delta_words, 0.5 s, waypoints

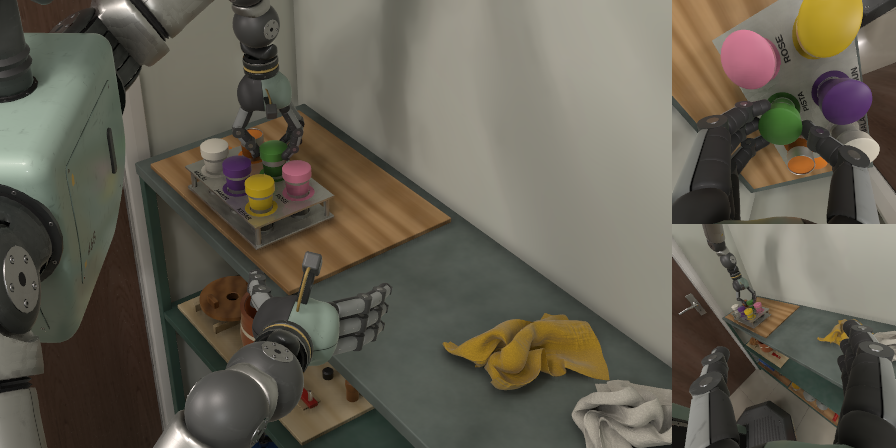R -39 804 990, 20 30 93, 96 13 -25, 126, tips 0 -75 145, 23 74 147, 0 74 147, -23 74 147. L -137 1005 1650, 4 100 0, -99 4 -13, 43, tips 0 26 144, 23 -24 146, 0 -34 147, -23 -22 146. Base. Camera 1122, -1 58 81, 100 2 0

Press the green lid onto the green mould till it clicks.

R tipaway 0 L down 8 near 1 close 15t500471488i500515495m500520495r500515495 B500500500
